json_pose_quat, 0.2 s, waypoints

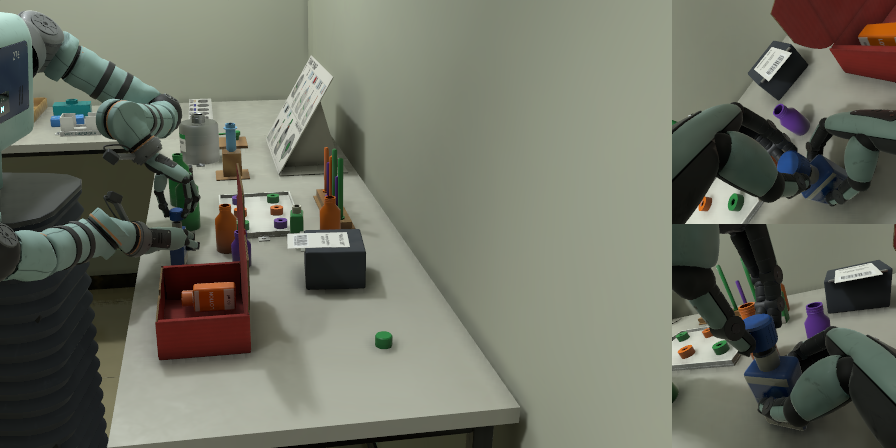R 380 15 823, 1 86 -50, 100 -1 0, 23, tips 13 21 104, 17 57 105, 3 57 105. L 382 13 889, 1 -3 -100, -100 6 -1, 21, tips 13 -21 105, 18 -54 106, 4 -54 104. Base. Camera 690 -1424 1383, 0 94 -34, 100 0 0
{"right": {"position": [0.380, 0.015, 0.823], "rotation": [0.351, -0.617, -0.609, -0.354], "gripper": 0.023, "thumb": [0.013, 0.021, 0.104], "index": [0.017, 0.057, 0.105], "middle": [0.003, 0.057, 0.105]}, "left": {"position": [0.382, 0.013, 0.889], "rotation": [0.005, 0.686, -0.727, 0.014], "gripper": 0.021, "thumb": [0.013, -0.021, 0.105], "index": [0.018, -0.054, 0.106], "middle": [0.004, -0.054, 0.104]}, "base": [0.000, 0.000, 0.000]}

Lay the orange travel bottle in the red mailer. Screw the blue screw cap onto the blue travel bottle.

{"right": {"rotation": [0.350, -0.618, -0.609, -0.353], "gripper": 0.009, "thumb": [0.014, 0.032, 0.101], "index": [0.017, 0.049, 0.103], "middle": [0.003, 0.054, 0.104]}, "left": {"position": [0.382, 0.012, 0.882], "rotation": [0.008, 0.686, -0.727, 0.021], "gripper": 0.006, "thumb": [0.014, -0.031, 0.103], "index": [0.017, -0.047, 0.104], "middle": [0.004, -0.052, 0.103]}}
